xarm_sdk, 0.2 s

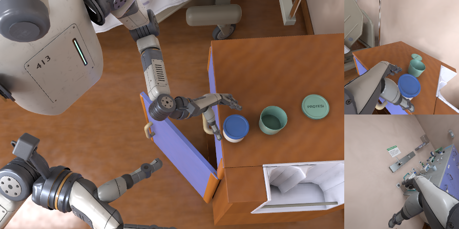R 481 -72 1350, 50 85 -18, 86 -46 22, 96, tips 15 -12 123, 21 106 124, 4 106 125, -13 107 122, -28 104 102. L 395 260 880, 76 13 -64, 17 -99 0, 96, tips 15 11 124, 21 -101 126, 4 -104 125, -13 -104 122, -28 -103 103. Camera 556 -119 1882, -28 26 -92, 74 67 -3
right.set_servo_cartesian([480.7, -72.2, 1349.8, 129.2, -73.5, 111.2])
right.set_gripper_position(850)
right.move_thumb(14.9, -12.0, 123.1)
right.move_index(21.1, 105.6, 124.2)
right.move_middle(3.9, 106.3, 125.3)
right.move_ring(-12.5, 106.7, 121.6)
right.move_little(-28.1, 104.3, 102.2)
left.set_servo_cartesian([395.5, 260.2, 880.1, -179.6, -50.3, 9.4])
left.set_gripper_position(850)
left.move_thumb(15.0, 10.5, 123.5)
left.move_index(21.3, -101.2, 125.7)
left.move_middle(4.0, -104.1, 125.4)
left.move_ring(-12.7, -104.0, 122.1)
left.move_little(-28.2, -102.7, 103.2)

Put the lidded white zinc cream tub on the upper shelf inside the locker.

right.set_servo_cartesian([480.6, -72.3, 1349.9, 129.1, -73.6, 111.3])
left.set_servo_cartesian([409.8, 262.8, 868.0, -179.6, -50.3, 9.8])
left.set_gripper_position(787)
left.move_thumb(14.9, 5.4, 124.2)
left.move_index(21.3, -99.9, 125.1)
left.move_middle(4.0, -100.1, 125.0)
left.move_ring(-12.7, -100.9, 122.0)
left.move_little(-28.2, -100.2, 104.9)
